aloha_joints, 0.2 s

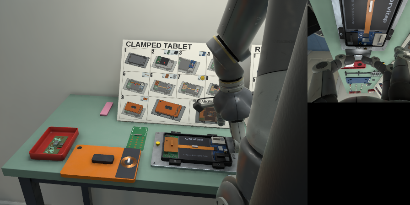R joints 16 3 -9 134 -34 51 4, 365 -217 63, -7 -24 -97, 89 -45 5, 16, tips 0 -22 158, 30 107 171, 0 17 160, -30 106 171. Torso joints 666. Base. Camera -76 219 476, 82 -33 -46, -37 -93 2
[0.274, 0.045, -0.165, 2.332, -0.590, 0.884, 0.067, 0.10, 0.000, -0.022, 0.158, 0.030, 0.107, 0.171, 0.000, 0.017, 0.160, -0.030, 0.106, 0.171, 0.666, 0.000, 0.000, 0.000]

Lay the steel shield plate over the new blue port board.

[0.236, 0.106, -0.133, 2.284, -0.578, 0.888, 0.127, 0.01, 0.000, -0.015, 0.155, 0.030, 0.103, 0.173, 0.000, 0.005, 0.154, -0.030, 0.101, 0.174, 0.666, 0.000, 0.000, 0.000]
